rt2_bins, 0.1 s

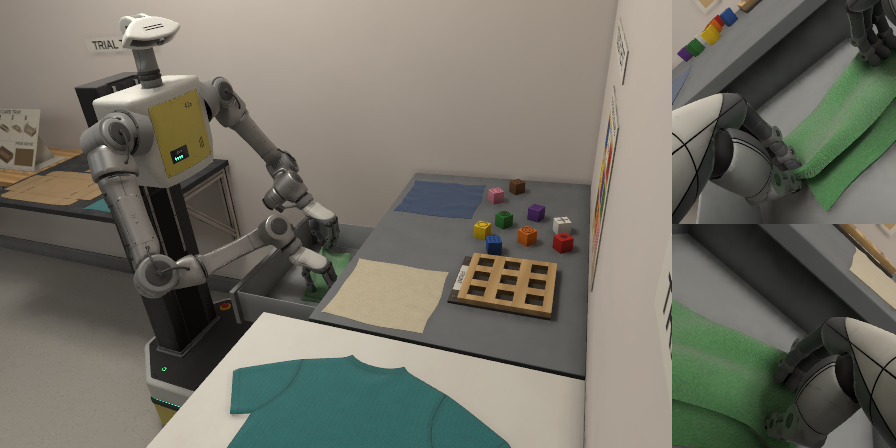R 574 -76 672, 2 0 -100, 100 9 2, 32, tips 15 26 133, 25 74 135, 6 75 135, -11 75 131. L 505 116 702, 6 0 -100, -100 5 -6, 0, tips 17 -40 135, 26 -54 135, 8 -57 138, -11 -51 132. Base. Camera 1200 -1124 1528, -41 78 -47, 91 41 -11

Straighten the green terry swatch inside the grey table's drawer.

0 128 128 128 128 128 128 174 128 128 129 128 128 128 128 128 128 128 128 128 128 128 125 128 128 128 255 128 128 128 128 128 128 128 128 128 128 128 128 128 128 128
